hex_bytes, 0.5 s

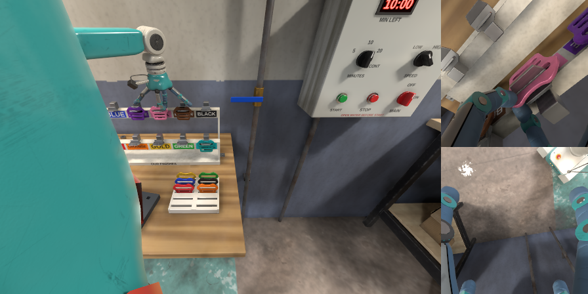R 503 -64 -1, 0 100 0, -58 0 82, 126, tips 0 -73 123, 72 0 123, 0 72 123, -72 0 123. L -213 234 596, -3 99 10, -100 -3 -1, 126, tips 0 101 103, 6 0 122, 0 -98 106, -7 0 122. Base. Head 55 35. Camera 456, 0 57 82, 100 0 0

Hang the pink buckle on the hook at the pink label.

8008008008008008000008008008008008008008008008008008008007F37FD8038008008000008008008009518008938008008006B480088C800800800800800
